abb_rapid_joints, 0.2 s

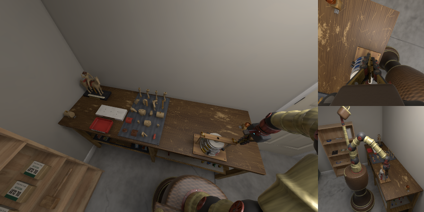R joints 30 1 35 102 1 42 37, 448 -240 1039, 0 1 -100, -93 -38 0, 0. Torso joints 282. Base. Head 16 52. Camera 50 207 1767, 59 17 -79, 27 -96 0
MoveAbsJ [30.2,0.7,34.6,102.1,0.5,42.4,37.3], vmax, fine, tool0;
g_MoveTo 0.0;
Set_torso [282.1];
Set_base [0.0,0.0,0.0];
Set_head [15.6,52.1];

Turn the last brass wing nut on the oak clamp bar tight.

MoveAbsJ [27.2,-3.2,35.6,106.6,0.0,40.8,40.6], vmax, fine, tool0;
g_MoveTo 0.1;
Set_base [0.0,-0.1,0.0];
